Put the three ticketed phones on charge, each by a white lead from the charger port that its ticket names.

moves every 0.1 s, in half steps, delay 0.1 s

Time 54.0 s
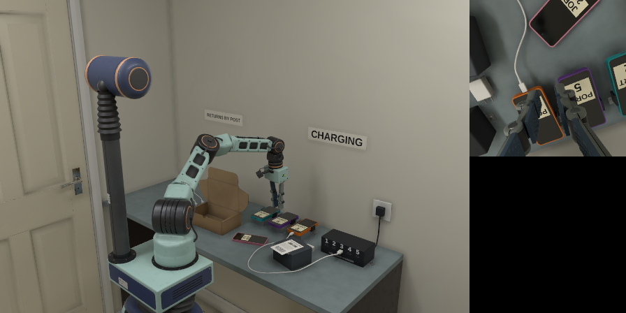C517 R544682699509599507440500580022e469606640

R428408546499522501500e482484498
R431412543499522501500
R431416543498520504500
R435424539500518503500
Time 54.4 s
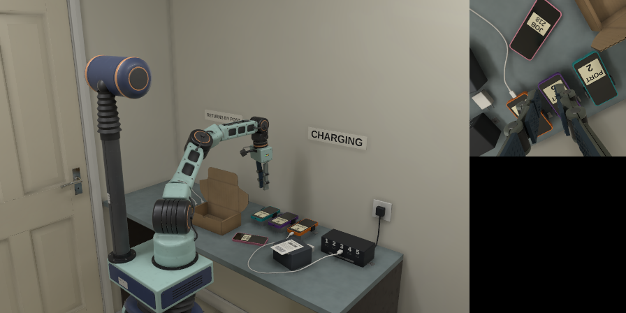C517 R528662709509599505454500589022e467603640

R447440534500516503500
R457454527500512503500
R473468520500508503500
R478478512500506503500e580540488
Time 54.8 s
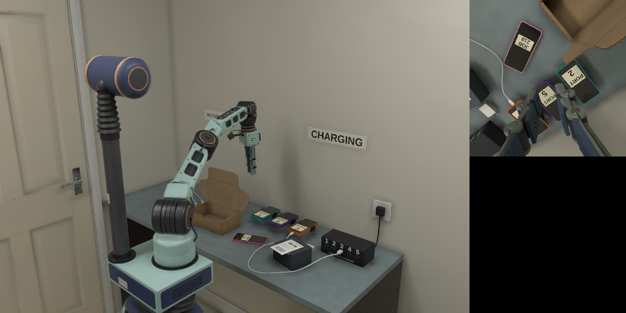C517 R518650716509600503463500593022e472605639

R489490502e557530488
Re523512492
R499502499
hold
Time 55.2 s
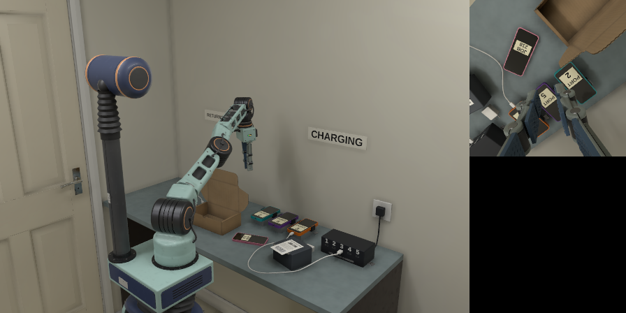C517 R515647717509600503466500594022e483610637

hold
hold
hold
B500501500
B501504500
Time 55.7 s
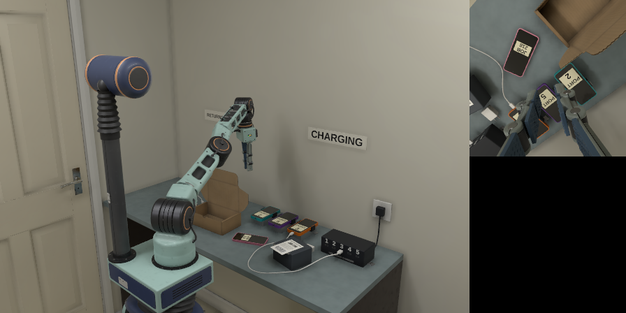C517 R515648717508600503466500594022e483610638

B503508500
B505512500
B506515500
B507519501
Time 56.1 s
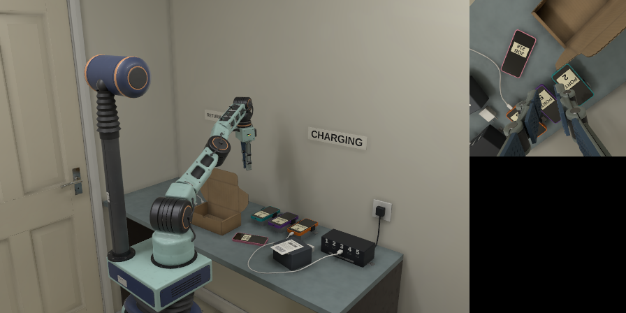C517 R513648721508600503466500594022e481610642

B508522501
B509526500
B510529500
B512531501
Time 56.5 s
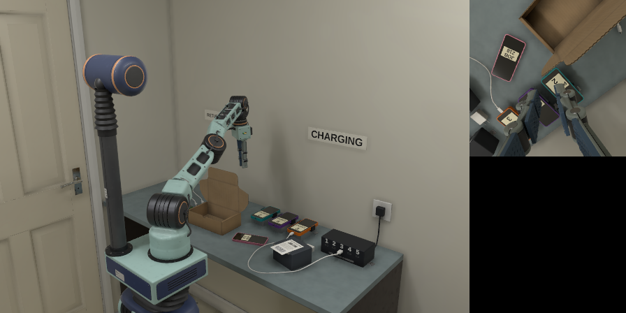C517 R508648730508600503466500594022e476610652

B513533501
B513535501
B513537500
B513538500
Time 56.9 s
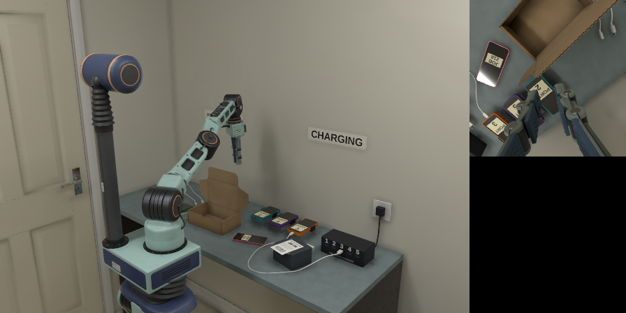C517 R502648743508600503465500594022e470610663

B513537501
B514538501
B514538501
B514538501
